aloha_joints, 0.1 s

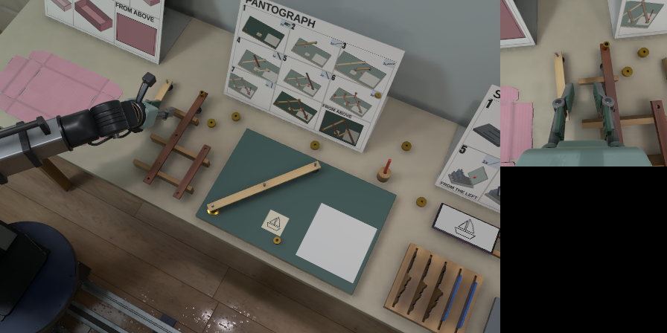R joints -50 86 62 51 28 -56 133, 421 585 78, 3 64 -77, 100 -5 0, 34. Torso joints 605. Base. Camera 997 123 1239, -23 33 -92, 88 47 -5
[-0.878, 1.497, 0.062, 0.051, 0.488, -0.969, 2.326, 0.35, 0.605, 0.000, 0.000, 0.000]

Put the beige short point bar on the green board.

[-0.937, 1.485, 0.058, 0.047, 0.545, -0.959, 2.254, 0.35, 0.605, 0.000, 0.000, 0.000]
